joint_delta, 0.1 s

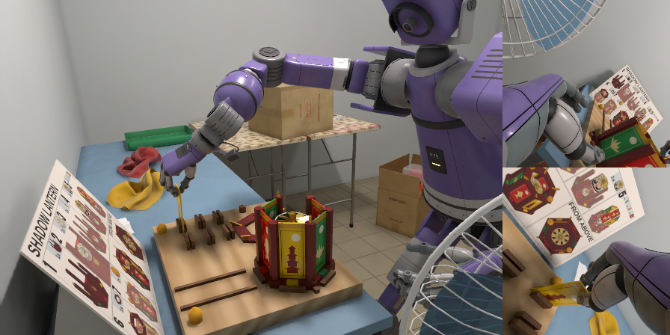R joints 130 34 -120 88 -128 66 -121, 650 -230 144, 6 -46 -89, 100 4 5, 0, tips 15 38 124, 23 53 125, 6 53 125, -10 40 65. L joints -21 13 25 134 100 -28 18, 340 229 113, 56 -82 -7, -81 -57 11, 70, tips 15 -4 124, 21 -89 126, 4 -89 125, -12 -90 122. Torso joints 424. Base. Camera 777 644 486, -33 -89 -32, -93 37 -5

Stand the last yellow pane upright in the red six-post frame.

R500500500500500500500501t502516494i498493497m499492496r500500498 L500500500500500500500499t500500500i500501500m500500500r500500500 B500500500
